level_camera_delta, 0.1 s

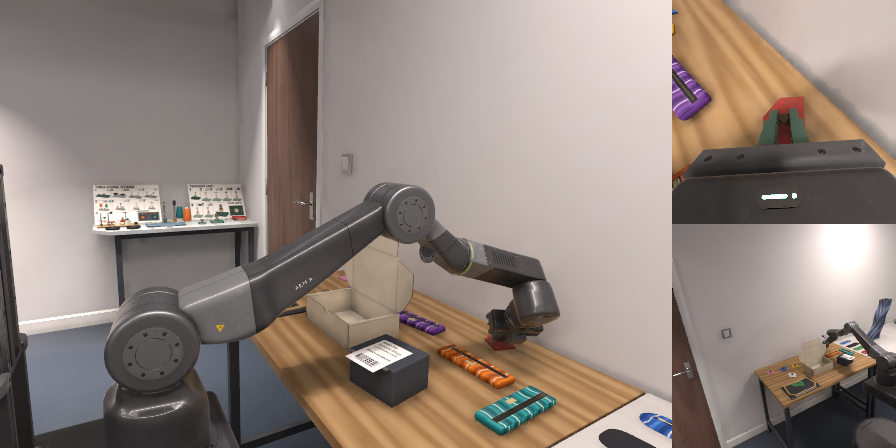R 432 425 944, 5 65 76, 100 0 -7, 15. Base. Camera 1250, 0 16 99, 100 -2 0

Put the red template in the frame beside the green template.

R500496500500500500485 B500500500
